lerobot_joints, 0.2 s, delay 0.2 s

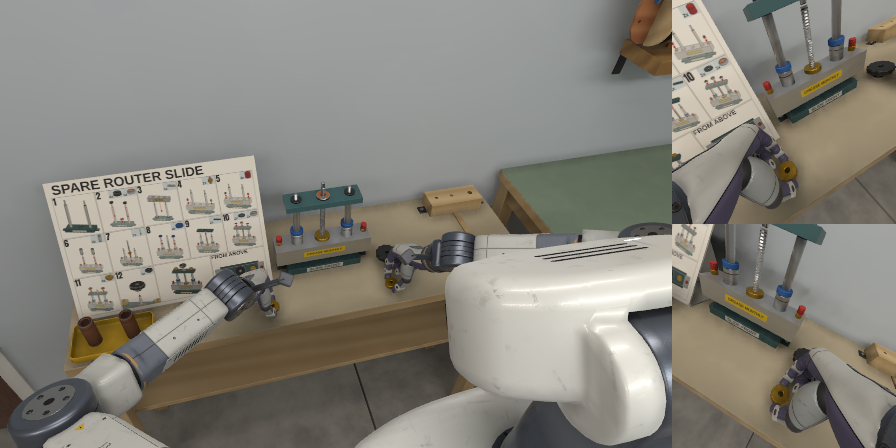R joints 76 42 -105 91 -133 33 -105, 614 -138 17, -3 29 -96, 100 9 0, 13, tips 15 27 125, 15 66 126, 6 44 74, -10 41 66, -21 39 59. L joints 59 44 -81 91 48 -41 58, 612 145 19, -4 -30 -95, -99 11 0, 14, tips 15 -26 124, 15 -67 126, 6 -44 75, -10 -40 66, -22 -39 60. Torso joints 683. Base. Camera -32 203 890, 69 -21 -70, -26 -97 4
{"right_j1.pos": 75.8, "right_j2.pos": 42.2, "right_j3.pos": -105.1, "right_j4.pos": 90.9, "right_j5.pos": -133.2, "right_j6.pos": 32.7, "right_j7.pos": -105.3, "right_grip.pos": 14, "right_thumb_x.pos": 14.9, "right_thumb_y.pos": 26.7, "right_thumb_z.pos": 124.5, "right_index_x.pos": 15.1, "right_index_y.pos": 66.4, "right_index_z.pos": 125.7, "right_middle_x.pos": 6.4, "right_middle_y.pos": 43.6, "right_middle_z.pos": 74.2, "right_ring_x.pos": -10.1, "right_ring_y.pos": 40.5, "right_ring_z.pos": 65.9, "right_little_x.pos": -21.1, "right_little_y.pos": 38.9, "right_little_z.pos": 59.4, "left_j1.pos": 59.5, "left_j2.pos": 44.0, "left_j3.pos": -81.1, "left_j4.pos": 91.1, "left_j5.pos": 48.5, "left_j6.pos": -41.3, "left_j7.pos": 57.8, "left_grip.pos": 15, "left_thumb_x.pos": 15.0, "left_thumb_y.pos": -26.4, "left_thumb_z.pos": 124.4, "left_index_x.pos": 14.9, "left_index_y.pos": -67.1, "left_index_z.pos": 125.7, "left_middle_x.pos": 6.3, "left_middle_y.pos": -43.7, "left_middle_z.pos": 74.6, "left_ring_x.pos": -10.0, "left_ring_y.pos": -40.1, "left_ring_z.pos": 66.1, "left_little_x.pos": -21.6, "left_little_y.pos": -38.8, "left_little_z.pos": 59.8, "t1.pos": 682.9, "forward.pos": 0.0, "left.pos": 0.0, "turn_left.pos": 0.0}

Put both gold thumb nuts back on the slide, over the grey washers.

{"right_j1.pos": 76.6, "right_j2.pos": 42.6, "right_j3.pos": -105.0, "right_j4.pos": 91.7, "right_j5.pos": -132.5, "right_j6.pos": 33.3, "right_j7.pos": -105.6, "right_grip.pos": 0, "right_thumb_x.pos": 16.0, "right_thumb_y.pos": 38.2, "right_thumb_z.pos": 121.1, "right_index_x.pos": 16.6, "right_index_y.pos": 55.4, "right_index_z.pos": 122.3, "right_middle_x.pos": 6.5, "right_middle_y.pos": 43.6, "right_middle_z.pos": 69.0, "right_ring_x.pos": -10.1, "right_ring_y.pos": 40.5, "right_ring_z.pos": 60.9, "right_little_x.pos": -20.2, "right_little_y.pos": 39.2, "right_little_z.pos": 55.4, "left_j1.pos": 59.9, "left_j2.pos": 44.3, "left_j3.pos": -80.9, "left_j4.pos": 92.0, "left_j5.pos": 48.8, "left_j6.pos": -42.0, "left_j7.pos": 57.8, "left_grip.pos": 0, "left_thumb_x.pos": 16.1, "left_thumb_y.pos": -38.2, "left_thumb_z.pos": 121.3, "left_index_x.pos": 16.6, "left_index_y.pos": -55.9, "left_index_z.pos": 122.2, "left_middle_x.pos": 6.4, "left_middle_y.pos": -43.8, "left_middle_z.pos": 69.5, "left_ring_x.pos": -9.9, "left_ring_y.pos": -40.2, "left_ring_z.pos": 61.3, "left_little_x.pos": -20.5, "left_little_y.pos": -39.9, "left_little_z.pos": 56.5, "t1.pos": 683.0, "forward.pos": 0.0, "left.pos": -0.2, "turn_left.pos": 0.0}
